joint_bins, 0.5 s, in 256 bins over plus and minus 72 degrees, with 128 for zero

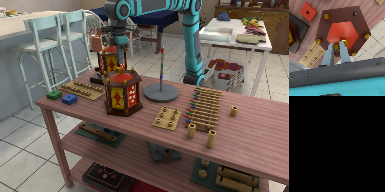R joints 21 14 79 0 88 21, 747 -269 1005, 0 -1 -100, 67 74 -1, 16. Camera 1522 172 1336, -79 -33 -51, -38 93 0

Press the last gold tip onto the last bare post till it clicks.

120 125 139 128 120 139 0
